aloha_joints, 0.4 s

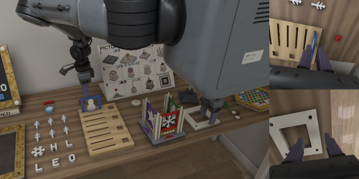R joints 62 49 -121 116 -47 -37 58, 244 -233 47, 0 0 -100, -100 1 0, 56. L joints 87 32 -124 77 -55 5 45, 536 267 136, 0 0 -100, 100 -5 0, 20. Torso joints 674. Base. Camera -377 420 749, 76 -34 -55, -40 -92 2
[1.514, 0.556, -2.159, 1.341, -0.952, 0.083, 0.777, 0.21, 1.088, 0.848, -2.104, 2.022, -0.823, -0.648, 1.018, 0.59, 0.674, 0.000, 0.000, 0.000]

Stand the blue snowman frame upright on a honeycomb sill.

[1.456, 0.530, -2.166, 1.275, -0.912, 0.080, 0.745, 0.21, 1.088, 0.848, -2.104, 2.023, -0.823, -0.648, 1.018, 0.60, 0.674, 0.000, 0.000, 0.000]
